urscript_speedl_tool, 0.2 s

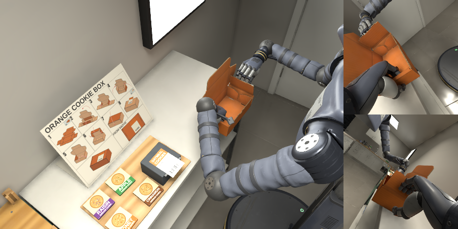R 329 1030 1015, -41 74 -53, -45 -67 -59, 50, tips 15 14 124, 21 79 126, 4 79 125, -12 80 121, -27 83 109. L 180 1084 814, -5 100 -7, -60 -9 -79, 4, tips 16 -38 123, 22 -57 123, 4 -58 123, -12 -58 120, -27 -59 109. Base. Camera 1962, -1 78 63, 100 2 0

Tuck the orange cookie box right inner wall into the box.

speedl(in_tool([0.008, 0.071, 0.096, -0.05, 0.00, 0.00]), a=5) # right
rq_move(122) # right
set_thumb([0.000, 0.000, 0.000]) # right
set_index([0.000, 0.000, 0.000]) # right
set_middle([0.000, 0.000, 0.000]) # right
set_ring([0.000, 0.000, 0.000]) # right
set_little([0.000, -0.006, 0.000]) # right
speedl(in_tool([0.000, 0.000, 0.000, 0.00, 0.00, 0.00]), a=5) # left
rq_move(254) # left
set_thumb([0.000, 0.000, 0.000]) # left
set_index([0.000, 0.000, 0.000]) # left
set_middle([0.000, 0.000, 0.000]) # left
set_ring([0.000, 0.000, 0.000]) # left
set_little([0.000, 0.000, 0.000]) # left
set_base([0.000, 0.000, 0.00])
